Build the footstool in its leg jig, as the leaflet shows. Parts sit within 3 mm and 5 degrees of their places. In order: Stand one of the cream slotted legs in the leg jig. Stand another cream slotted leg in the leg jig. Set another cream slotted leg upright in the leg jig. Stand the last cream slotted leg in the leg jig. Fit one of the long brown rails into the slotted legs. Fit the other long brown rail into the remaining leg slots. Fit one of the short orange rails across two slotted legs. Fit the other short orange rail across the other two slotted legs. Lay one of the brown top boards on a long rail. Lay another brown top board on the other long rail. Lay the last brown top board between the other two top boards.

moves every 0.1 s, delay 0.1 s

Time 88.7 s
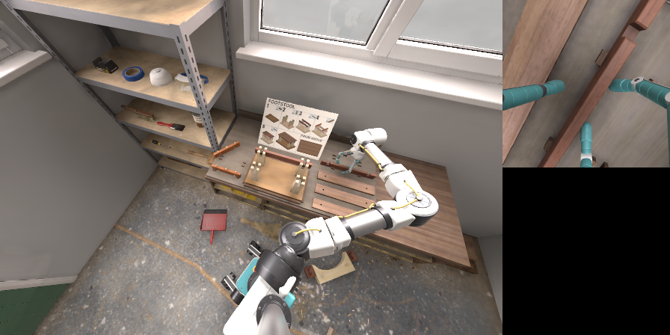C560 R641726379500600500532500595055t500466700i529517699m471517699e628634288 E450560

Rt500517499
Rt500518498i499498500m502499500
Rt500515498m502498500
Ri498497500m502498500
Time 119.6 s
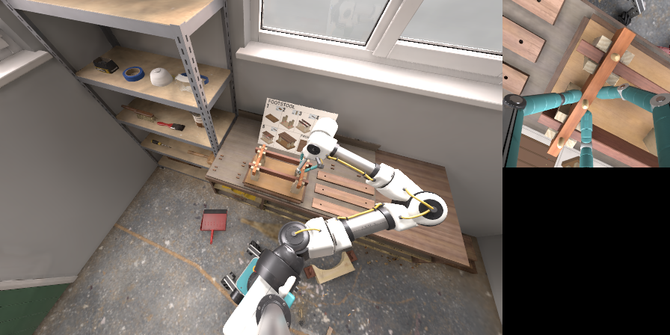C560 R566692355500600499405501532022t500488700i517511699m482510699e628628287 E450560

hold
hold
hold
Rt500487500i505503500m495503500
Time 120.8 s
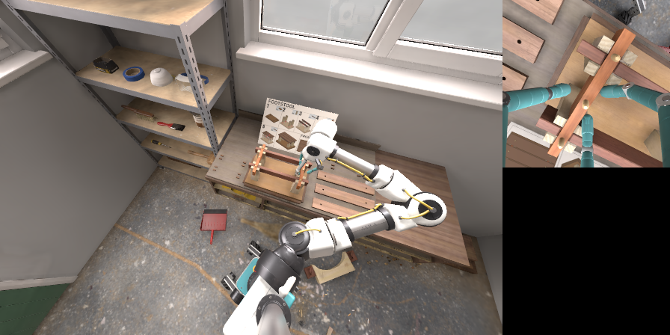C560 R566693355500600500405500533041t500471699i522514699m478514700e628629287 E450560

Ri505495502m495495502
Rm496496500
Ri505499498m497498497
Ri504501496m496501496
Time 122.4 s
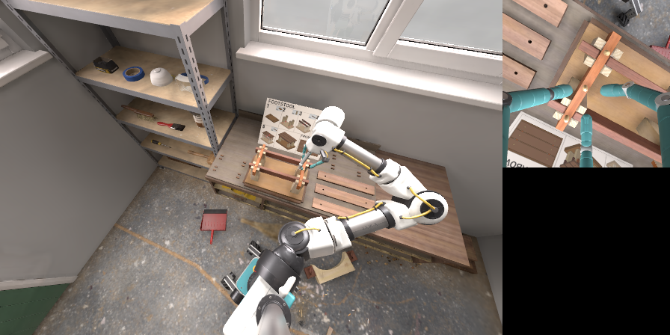C560 R566678355500600499405500532040t500473699i523514700m477514700e627626288 E450560

hold
B500501497
B498503487
B495507472
B493511457
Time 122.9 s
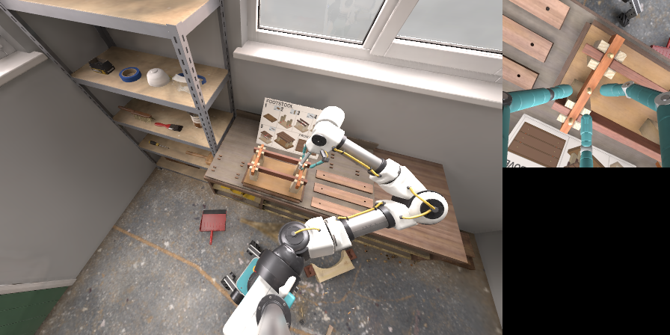C561 R565678354500600499405501532040t500473699i523513700m477514700e626626289 E450560

B491513445
B489516435
B488518427
B488521421
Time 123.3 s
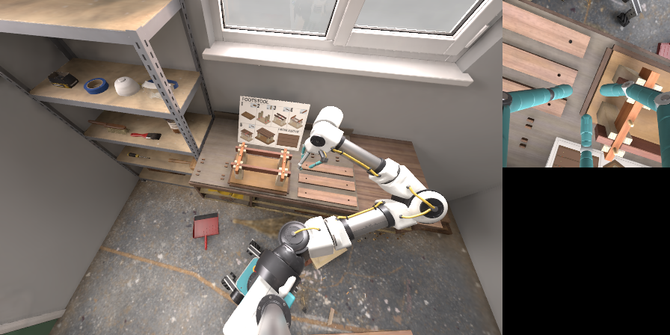C561 R564678354501600499405501532040t500473699i523513700m477514700e624626291 E450560

B487519423
B488518426
B488518429
B491514442
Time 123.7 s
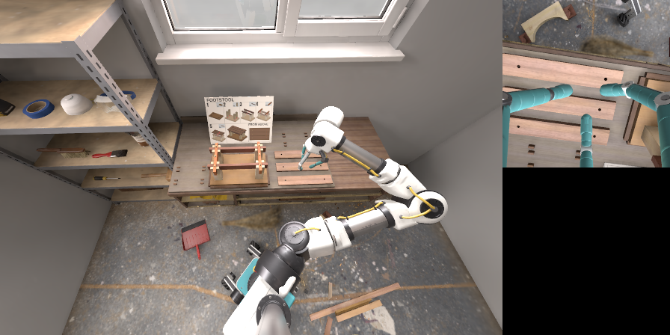C561 R565678354501600499405501532040t500473699i523513700m477514700e625626292 E450560

B493510455
B495508468
B498504483
hold
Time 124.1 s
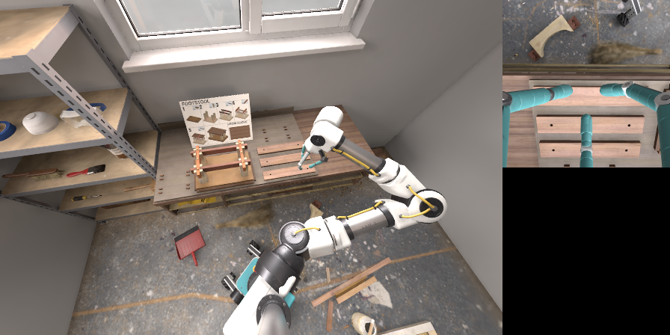C560 R564678355500600499405500532040t500473699i523513700m477514700e624626290 E450560

hold
hold
hold
hold
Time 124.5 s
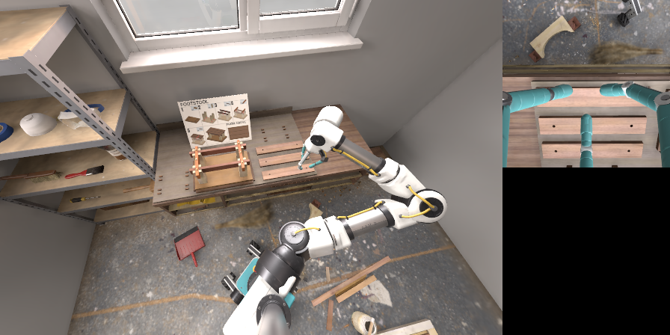C560 R564678355500600499405500532040t500473699i523513700m477514700e624626289 E450560

hold
hold
hold
R498507503500507500500t500497501i503502500m497501500
R495515508500514500500t500491501i508504500m492504500
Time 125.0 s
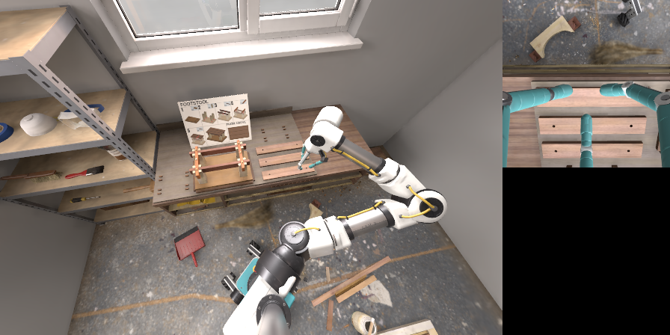C560 R564678355500600499405500532040t500473699i523513700m477514700e624626289 E450560

R493522512500520500500t500486500i512507500m488507500
R491524515501522500500t500483500i515508500m485509500
R491525515501523500500t500483500i515509500m485509500
R491525516501524500500t500483500i515509500m485509500
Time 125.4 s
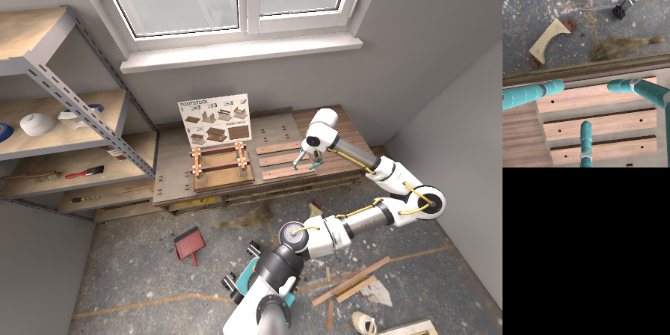C560 R562684358500600499413501548068t500459700i535520700m465520700e623624291 E450560

R492526516500524500500t500483500i515509500m485509500
R492526515500524500500i511506499m489506499
R493527514501524500500
R493527514501524500500
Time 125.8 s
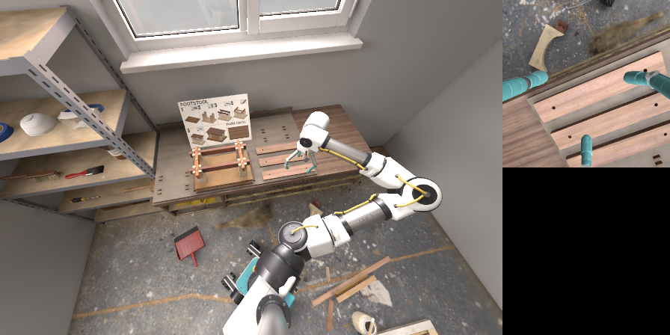C560 R559693364500600499428501570111t500437700i553531700m447531700e621622296 E450560

R494527514501524500500e495503516
R494528514501523500500
R494528514501523500500
R495527515501523500500
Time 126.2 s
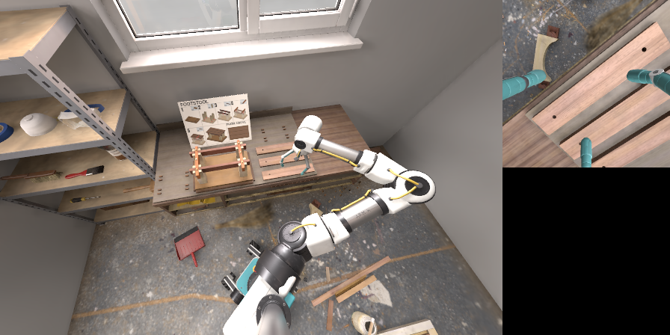C560 R557702369500600499449501586114t500436700i555532699m445532699e619622301 E450560

R494524516501523500500
R494521517501522500500
R496514512501516500500
R498507507
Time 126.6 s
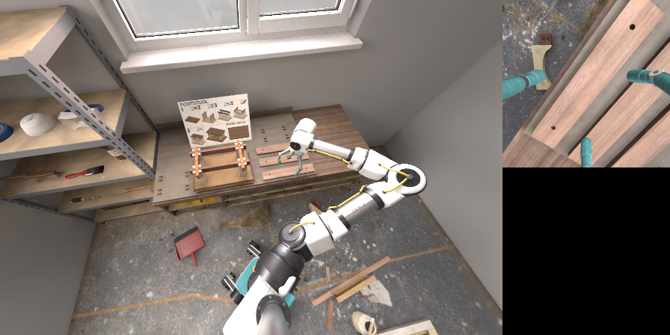C560 R555711374501600500472500596114t500436700i555532699m445532699e616623306 E450560

hold
R500499499
hold
hold
R500511499500500501500
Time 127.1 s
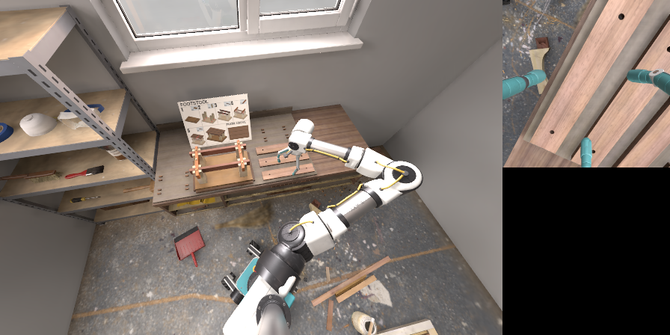C560 R555713376500600500480500598114t500436700i555532699m445532699e615623308 E450560

R500524499
R500538499
R500543499
R500540499
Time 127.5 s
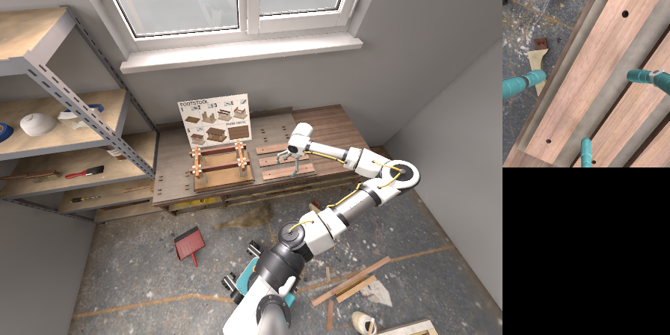C560 R555721376500600500480500598114t500436700i555532699m445532699e615624309 E450560

R500532498
R500520498e499508507
hold
hold
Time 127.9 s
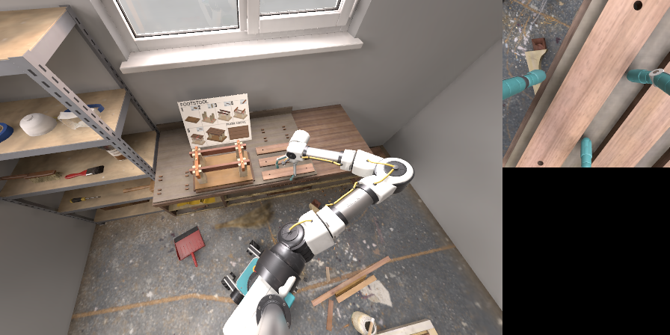C560 R555731376500600500480500598114t500436700i555532699m445532699e614626312 E450560

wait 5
R501498499
hold
hold
hold
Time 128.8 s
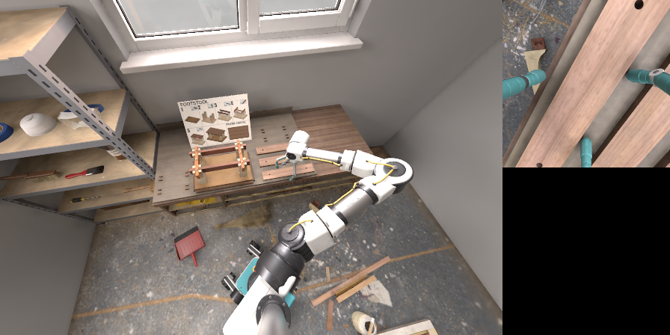C560 R555731376500600500480500598114t500436700i555532699m445532699e614627312 E450560

Rt500512499i489494500m511494500
Rt500524499i485492500m515492500
hold
Rt500511500
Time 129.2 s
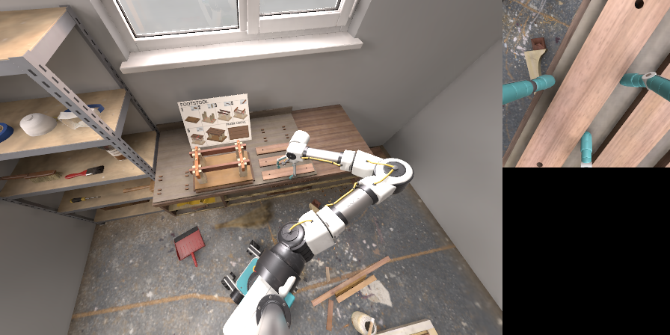C560 R555731376500600500480500598085t500454699i544526699m456526699e614627312 E450560

Rt500505501i495496501m502498501
Rt500507501i494494501m503496501
Rt500509500i494493501m504495501
Rt500511499i495492500m504493500
Rt500513497i496491499m504493499
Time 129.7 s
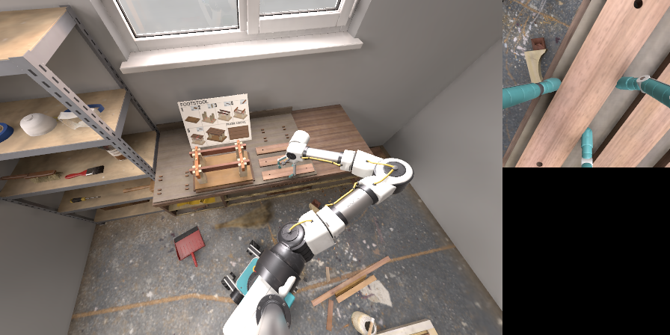C560 R555731376500600500480500598077t500458700i539524700m460524700e614627312 E450560

Rt500515496i497490498m504492498
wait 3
R499490497
R497481495
R489471486
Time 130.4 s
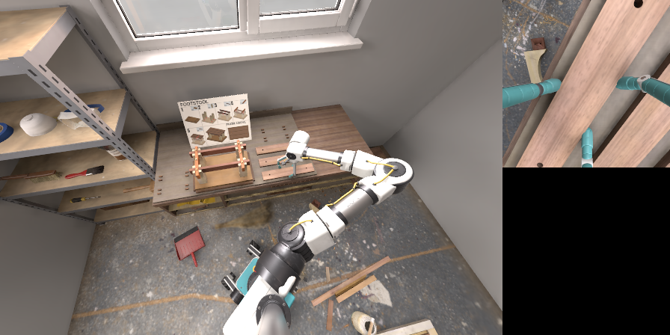C560 R555731376500600500480500598077t500459699i540524700m460525699e614626312 E450560

R481465476
R471459466
R465455461
R460453460
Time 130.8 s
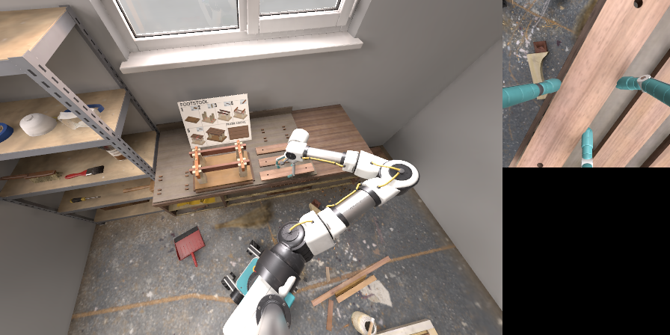C560 R550722370500600500480500598077t500459699i540524700m460525699e615624309 E450560

R457453461e497505507
R454453464499501500500
R451453468
R449453472
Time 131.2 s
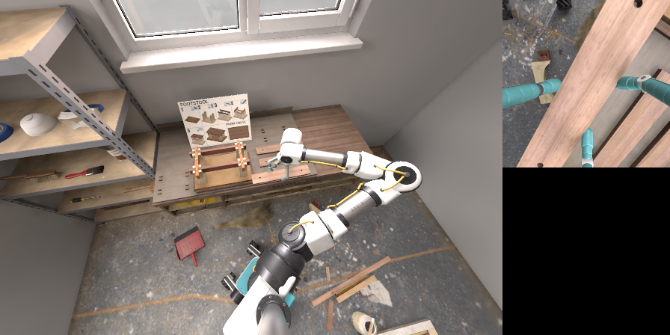C560 R537707358500600501480499598077t500459699i540524700m460525699e615624310 E450560

R447455477
R450460483
R453466488e463542558
R458471492e457554559
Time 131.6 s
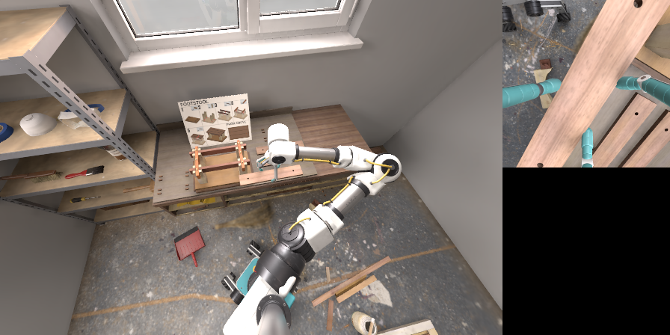C560 R521693351500600500481500598077t500459699i540524700m460525699e608630323 E450560

R469479495499500501500e461557549
R480487497499501501500e470547533
R487491499e479534521
R488491498500500500500
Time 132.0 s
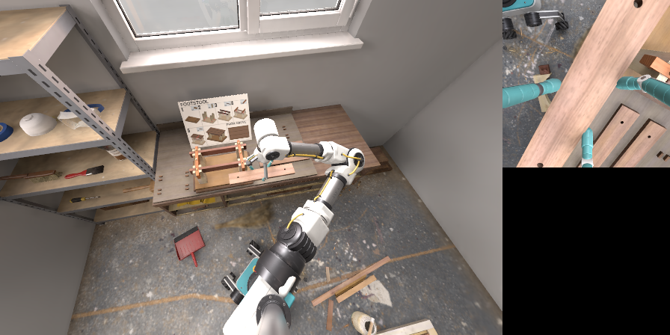C560 R510686349500600500481500598077t500459699i540524700m460525699e595648340 E450560

R488492499
R488493499
R489493499
R491493499
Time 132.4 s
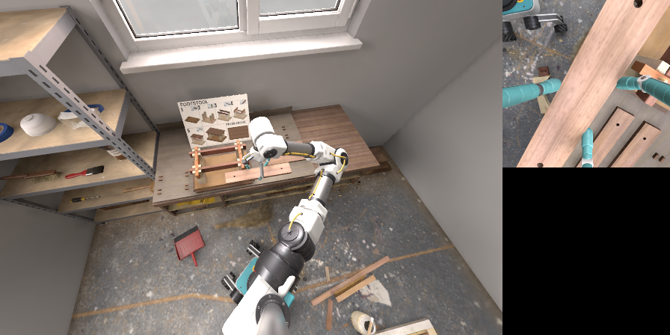C560 R506685349500600499481501598077t500459699i540524700m460525699e587656346 E450560

R491493498
R491494499
R491494499
R491494499
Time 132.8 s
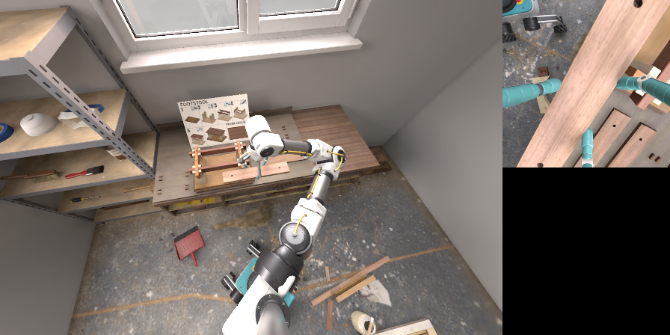C560 R503684350500600499481501598077t500459699i540524700m460525699e584654348 E450560

R491494499
R491494499
R491494499
R478491502
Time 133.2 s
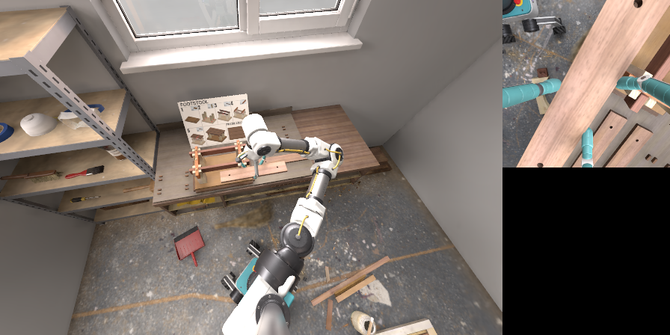C560 R500683350500600499481501598077t500459699i540524700m460525699e581652349 E450560

R460486507
R442484512
R433486517
R431491518e444472515
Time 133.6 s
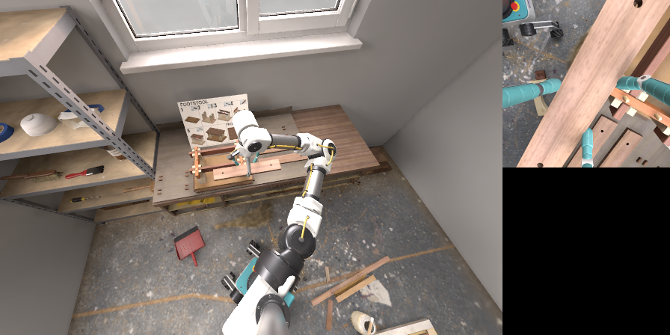C560 R490680352500600499481501598077t500459699i540524700m460525699e571649354 E450560

R431496520
R435501520
R441506518
R454512514
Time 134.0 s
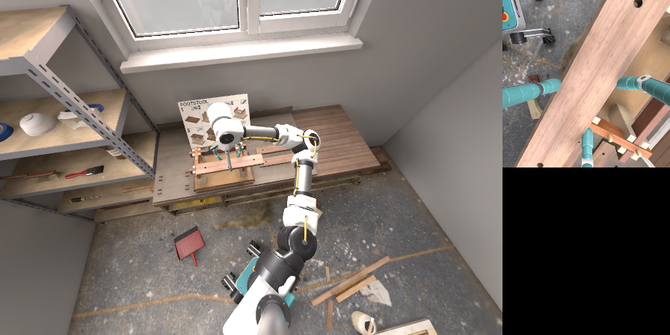C560 R469678358500600499481501598077t500459699i540524700m460525699e552641358 E450560

R469516508
R484513504e497484498
R493508500
hold
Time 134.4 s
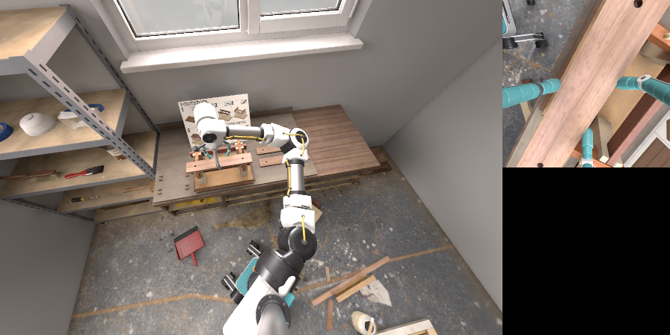C560 R457682362500600499481501598077t500459699i540524700m460525699e543641359 E450560

R500499498
hold
hold
R502499497501500501500
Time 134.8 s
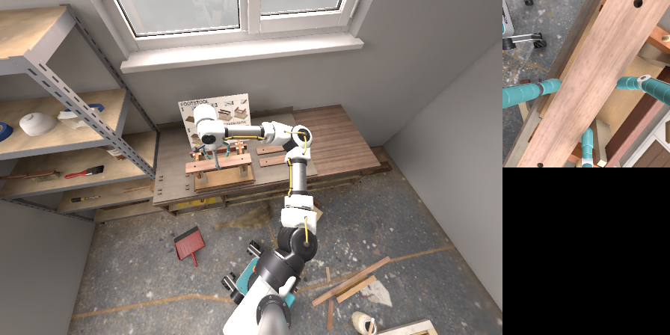C560 R457683362500600499481501598077t500459699i540524700m460525699e545636358 E450560

R502501496
R502503497
R501505497
R501507498
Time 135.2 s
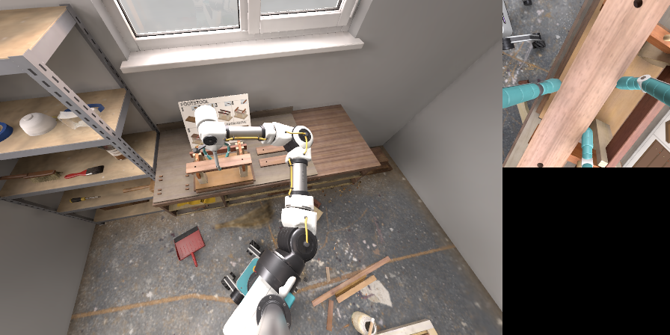C560 R457684361499600500481500598077t500459699i540524700m460525699e546637358 E450560

R500509498
R500510498
R500510498
R500507498
